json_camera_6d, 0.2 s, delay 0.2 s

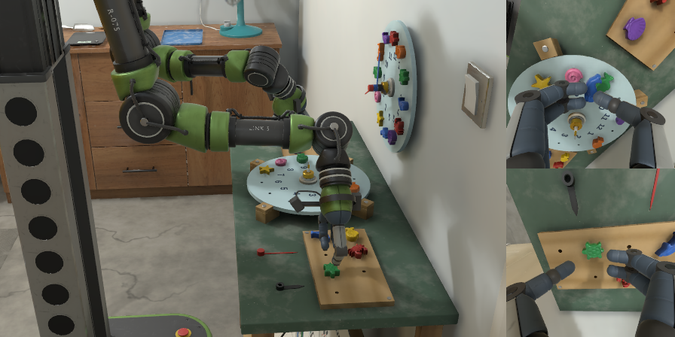R 155 171 1176, 1 92 39, -6 -39 92, 41, tips 0 -29 129, 12 29 131, -12 29 130. L 99 -64 1565, 8 88 48, 87 -29 40, 8, tips 0 12 130, 12 -13 131, -12 -13 131. Base. Camera 728, -1 -90 -44
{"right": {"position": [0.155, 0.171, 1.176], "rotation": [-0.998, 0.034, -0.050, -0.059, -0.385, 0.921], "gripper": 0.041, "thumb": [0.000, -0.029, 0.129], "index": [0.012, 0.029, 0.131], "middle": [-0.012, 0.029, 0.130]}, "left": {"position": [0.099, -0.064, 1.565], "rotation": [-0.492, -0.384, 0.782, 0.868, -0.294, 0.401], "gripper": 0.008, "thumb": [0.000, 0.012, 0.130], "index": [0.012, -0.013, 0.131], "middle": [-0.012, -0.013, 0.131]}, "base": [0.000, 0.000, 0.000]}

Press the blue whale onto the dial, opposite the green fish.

{"right": {"position": [0.155, 0.172, 1.177], "rotation": [-0.998, 0.036, -0.050, -0.060, -0.383, 0.922], "gripper": 0.041, "thumb": [0.000, -0.029, 0.130], "index": [0.012, 0.028, 0.131], "middle": [-0.012, 0.029, 0.130]}, "left": {"position": [0.110, -0.014, 1.466], "rotation": [-0.318, -0.418, 0.851, 0.945, -0.212, 0.249], "gripper": 0.000, "thumb": [0.000, 0.003, 0.124], "index": [0.012, -0.006, 0.128], "middle": [-0.012, -0.006, 0.127]}, "base": [0.000, 0.000, 0.000]}
